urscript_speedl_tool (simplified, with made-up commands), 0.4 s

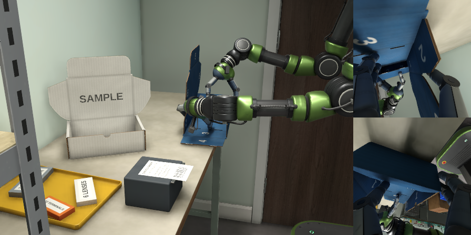R 182 423 1405, -9 90 -43, 97 18 17, 98, tips 0 -57 146, 12 61 146, -12 55 147. L 53 429 1222, -11 53 84, -93 -35 9, 82, tips 0 25 146, 12 -75 146, -12 -74 147. Base. Camera 1279, 0 33 94, 100 0 0

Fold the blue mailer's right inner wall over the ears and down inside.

right: speedl(in_tool([0.001, 0.023, 0.015, -0.18, 0.17, -0.22]), a=5)
right: rq_move(113)
right: set_thumb([0.000, 0.047, 0.001])
right: set_index([0.000, -0.036, 0.003])
right: set_middle([0.000, -0.036, 0.001])
left: speedl(in_tool([0.000, 0.000, 0.000, 0.00, 0.00, 0.00]), a=5)
left: rq_move(80)
left: set_thumb([0.000, 0.000, 0.000])
left: set_index([0.000, 0.000, 0.000])
left: set_middle([0.000, 0.000, 0.000])
set_base([0.000, 0.000, 0.000])
